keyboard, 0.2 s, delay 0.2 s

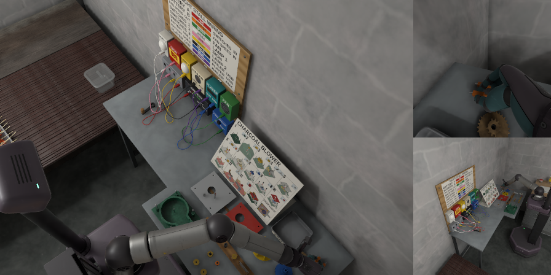R 505 1609 310, 46 79 41, 66 0 -75, 0, tips 16 36 124, 17 57 125, 7 44 64, -10 41 57, -21 40 52. Base. Camera 1634, 1 87 50, 100 -1 0

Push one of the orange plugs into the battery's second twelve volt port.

> a1 r47 s9 i1 e1 l1 thumb 0 -2 1 index 0 2 1 ring -1 1 -1
